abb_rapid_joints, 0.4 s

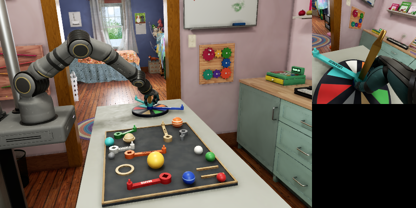R joints 20 52 39 92 19 15 -32, 559 209 49, -16 41 -90, 92 39 1, 27, tips 13 19 104, 17 58 106, 3 59 106. Torso joints 558. Base. Camera 403 -1028 421, 14 95 -29, 99 -17 -5
MoveAbsJ [19.6,51.8,39.3,91.8,19.3,15.0,-32.0], vmax, fine, tool0;
g_MoveTo 27.0;
Set_thumb [12.5,19.1,104.2];
Set_index [17.5,58.5,105.6];
Set_middle [3.1,58.9,105.6];
Set_torso [558.0];
Set_base [0.0,0.0,0.0];

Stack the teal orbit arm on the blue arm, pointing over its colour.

MoveAbsJ [19.6,51.6,39.2,91.8,19.3,15.2,-31.9], vmax, fine, tool0;
g_MoveTo 33.3;
Set_thumb [12.5,15.7,104.4];
Set_index [17.9,62.0,105.7];
Set_middle [2.9,62.3,105.5];
Set_base [-0.2,0.1,0.0];
